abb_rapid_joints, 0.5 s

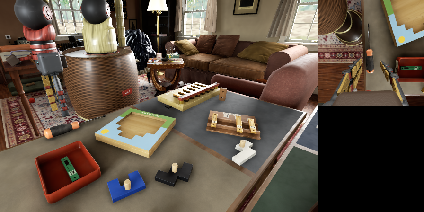R joints 56 5 45 108 1 22 -139, 264 -344 99, 0 0 -100, 99 -13 0, 62. Torso joints 252. Camera 850 -544 348, -57 70 -43, 78 63 -1
MoveAbsJ [56.0,4.6,45.2,107.6,0.6,22.2,-139.0], vmax, fine, tool0;
g_MoveTo 62.1;
Set_torso [251.8];

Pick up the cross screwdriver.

MoveAbsJ [57.7,11.0,48.3,103.5,0.7,16.9,-140.8], vmax, fine, tool0;
g_MoveTo 49.1;
